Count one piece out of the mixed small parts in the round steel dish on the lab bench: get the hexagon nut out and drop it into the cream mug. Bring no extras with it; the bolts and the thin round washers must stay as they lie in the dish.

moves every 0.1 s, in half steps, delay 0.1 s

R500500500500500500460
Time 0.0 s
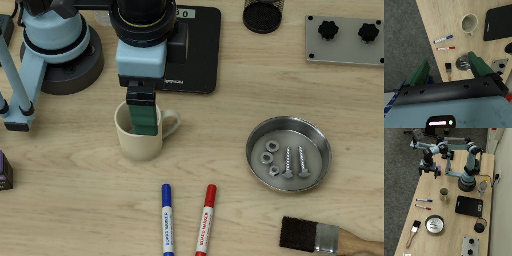C558 R488652356500600500508500600094

R511510502500502500460
R529524509500502500460
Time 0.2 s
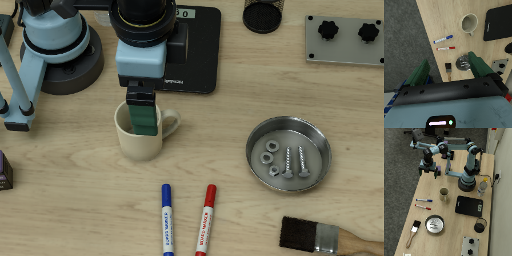C558 R489653356500600500509500600094

R550542515500504500500
R566556519500504500500
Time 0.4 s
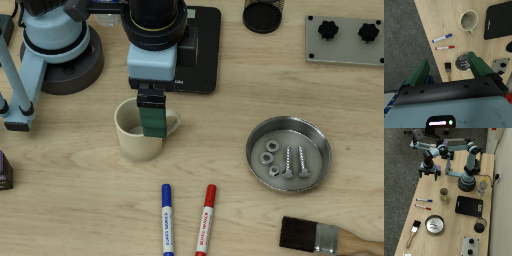C558 R496659358500600500511500599079

R575564521500504500460
R577566520500504500460
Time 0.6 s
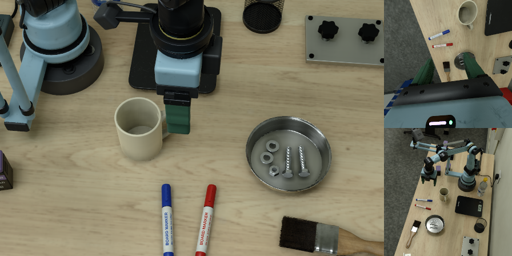C558 R502664360500600500511500599057

R575568521501504497465
R573568521501504497500
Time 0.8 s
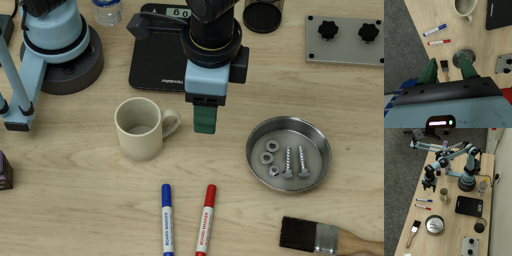C558 R512673363500600500513500599037

R570572520500504500500
R566576519500504500500
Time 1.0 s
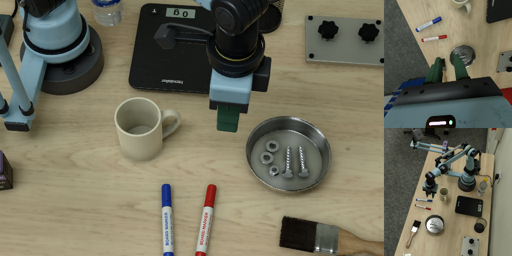C558 R518679365500600500515500599022

R561578517
R556582516499504498500
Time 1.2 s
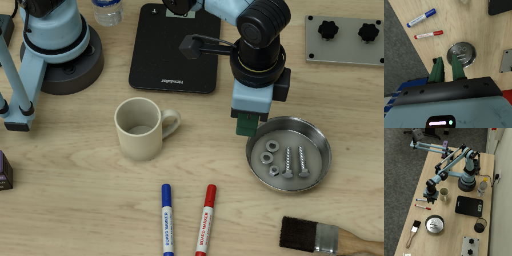C558 R524688367500600500516500599022

R551586514500504500500
R547590513502504499500
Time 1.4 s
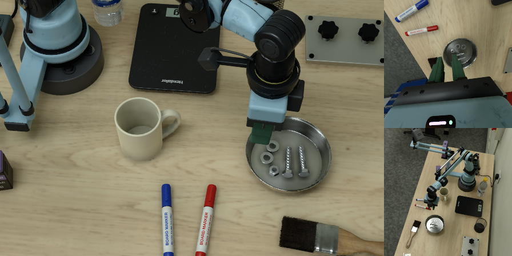C558 R530698368500600500517500598022

R536586511502504499500
R529584509499504498500
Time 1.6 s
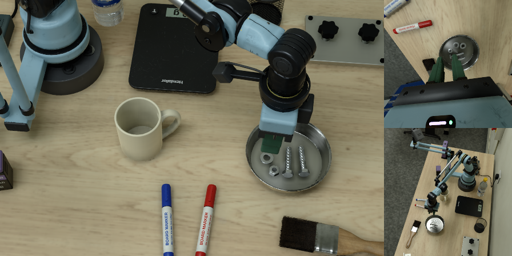C558 R534707370500600501519499598022

R519568506499504498500
R512550504500502500500
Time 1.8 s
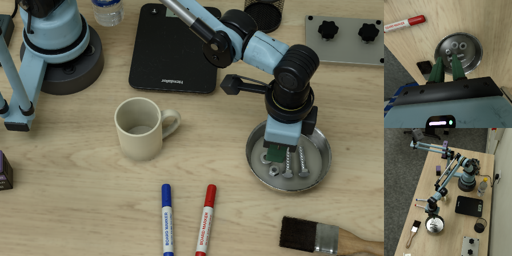C558 R536715370500600500520500598022

R507528502
R502510499
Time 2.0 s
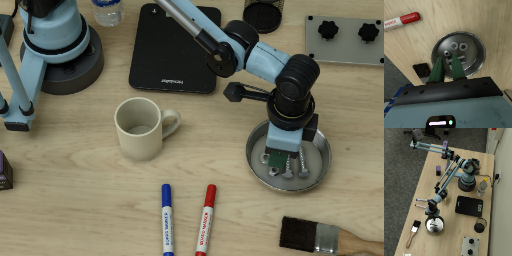C558 R537719370500600500521500598022

hold
hold
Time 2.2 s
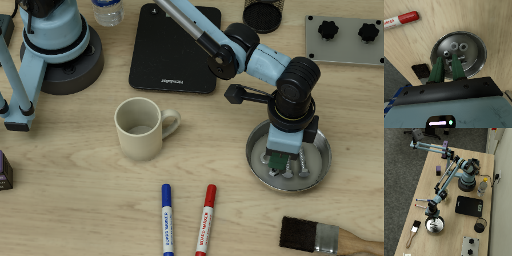C558 R537719370500600500521500598022

R500502500500502500500
R497516499500510500500
R494530496500518500500
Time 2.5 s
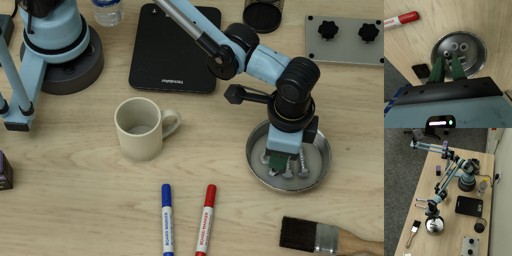C558 R537720370500600500524500597022

R494536496500514500500
R499534498
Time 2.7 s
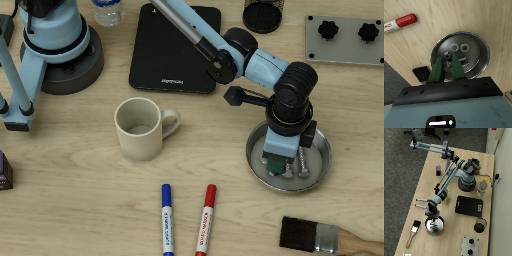C558 R536723370500600500529500596022

R500528500
R501520502
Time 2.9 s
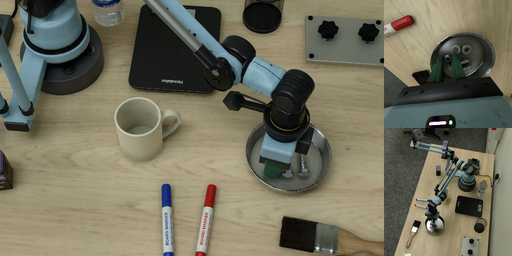C558 R536728370500600500530500596022

R500510500
hold
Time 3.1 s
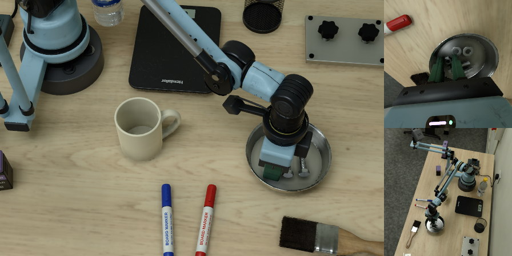C558 R536729370500600500530500596022

R500500500
hold
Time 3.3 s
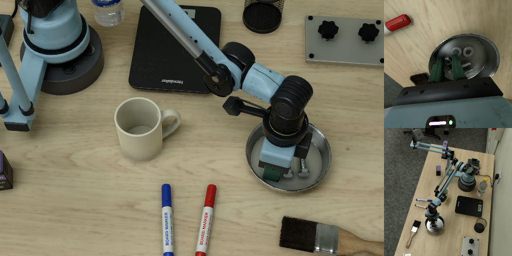C558 R536729370500600500530500596022

R500500500500500500478
R500500500
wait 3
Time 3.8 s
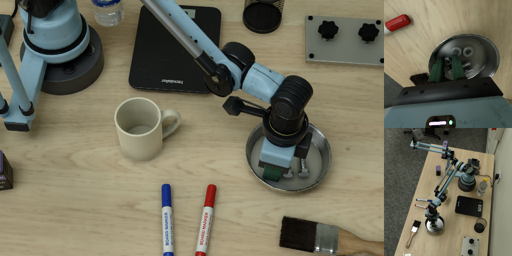C558 R536729370500600500530500596018

hold
R500496500
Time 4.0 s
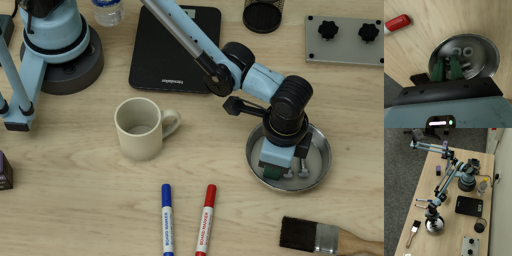C558 R536729370500600500530500596017

R500482500
R500464500
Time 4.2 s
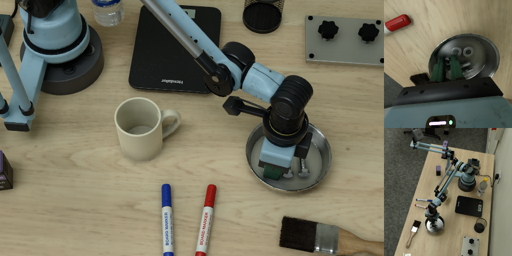C558 R536728370500600500530500596017

R498442501
R494428502
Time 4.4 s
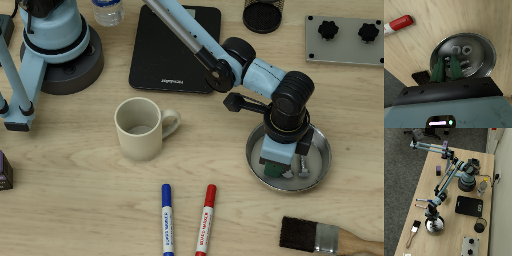C558 R536723370500600500530500596017

R482428504
R473440507
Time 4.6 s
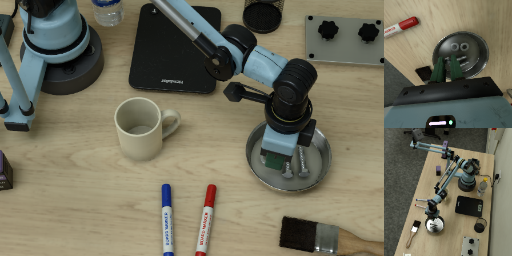C558 R535715370500600500529500596017

R479464505
hold
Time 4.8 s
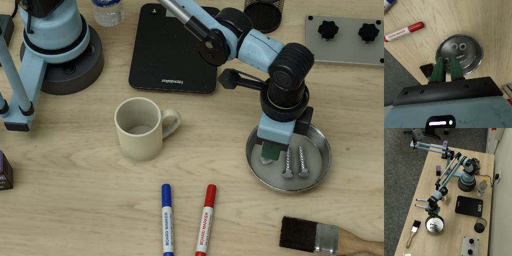C558 R532709371500600500530500596017

hold
hold
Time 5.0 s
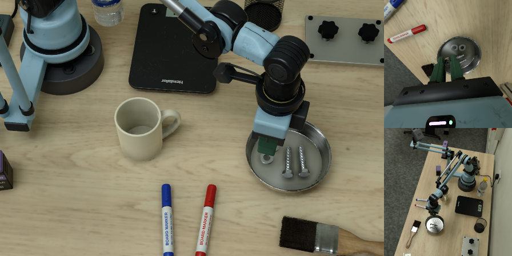C558 R532709371500600500530500596017

R477484506
R451466513
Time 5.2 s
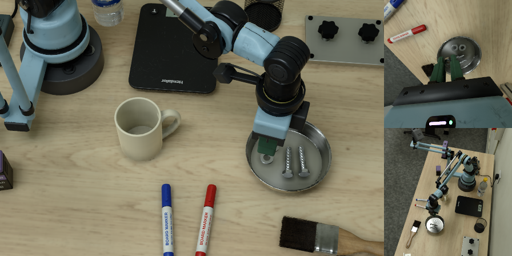C558 R532708371500600500529500596017

R429460520
R411462524
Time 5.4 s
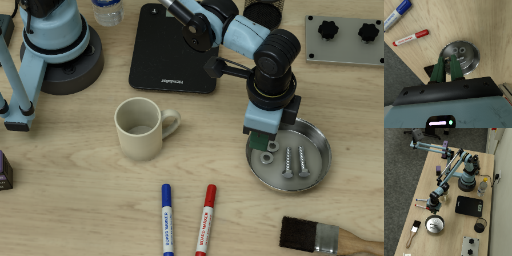C558 R525704373500600500529500596017

R400472528
R398484529
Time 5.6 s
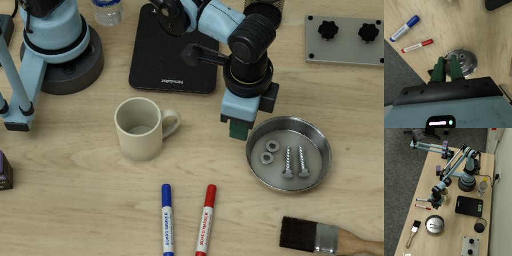C558 R515700375501600500530500596017

R394494530
R395500528
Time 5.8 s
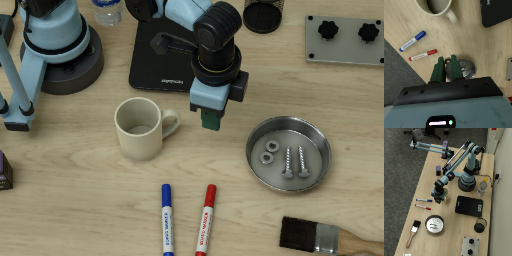C558 R504699379501600500530500596017

R399508526
R409514525
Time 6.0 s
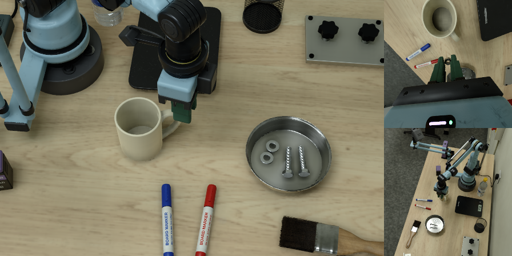C558 R492699382501600500530500596017

R429516520
R450516515
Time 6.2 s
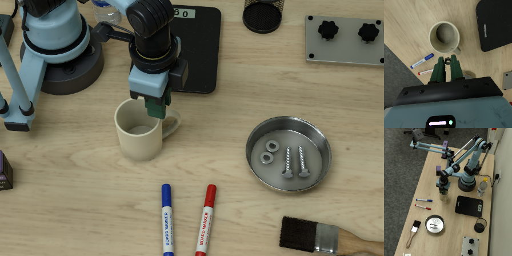C558 R483701384501600500530499596017

R473510507
R492504501
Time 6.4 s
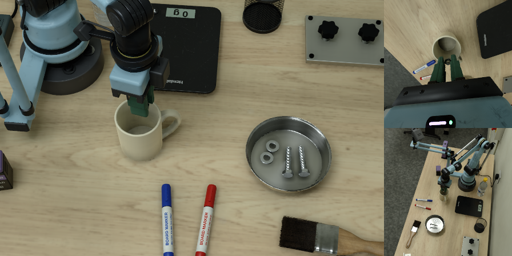C558 R479703386501600500530500596017

hold
hold
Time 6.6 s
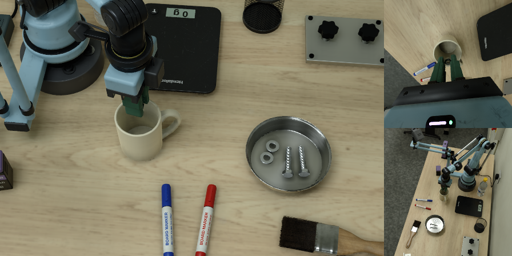C558 R478703386500600500530500596017

R498522501
R497548499
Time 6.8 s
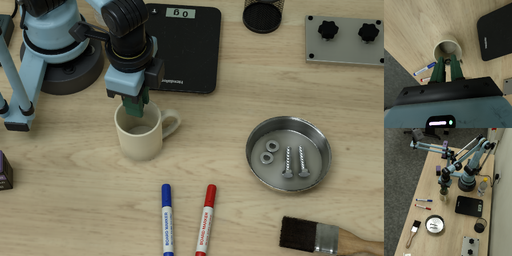C558 R478703386500600500530500596017

R497564499
R498568501
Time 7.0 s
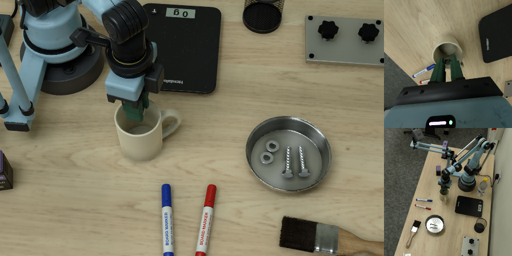C558 R478710385500600500530500596017

R500556500
R500540500
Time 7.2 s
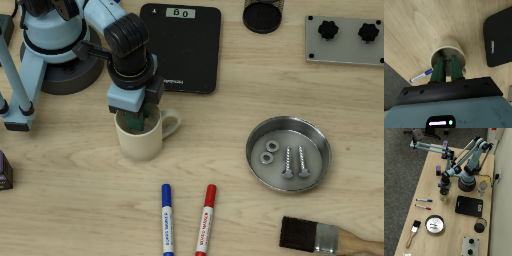C558 R478717386500600500530500596017

R500520500
hold
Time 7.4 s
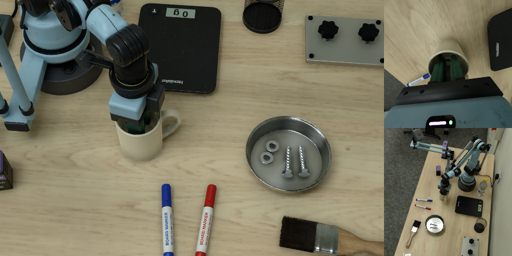C558 R478721386500600500530500596017

R500500500
hold
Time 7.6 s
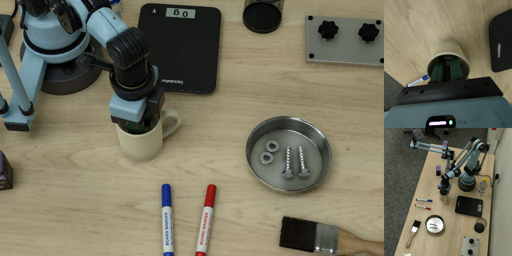C558 R478721386500600500530500596017

R500500500500500500510
R500500500500500500507
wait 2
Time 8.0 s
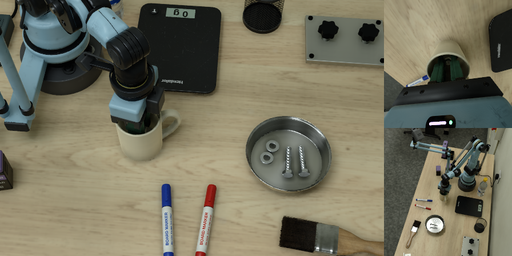C558 R478721386500600500530500596027

R500496500
R500474500
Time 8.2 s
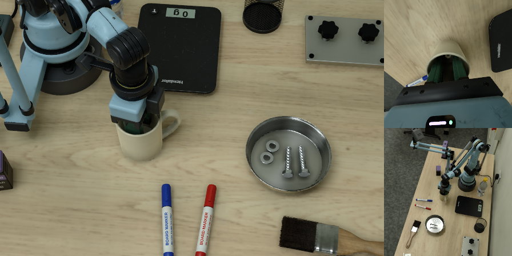C558 R478721386500600500530500596024

R500448500
R500420500
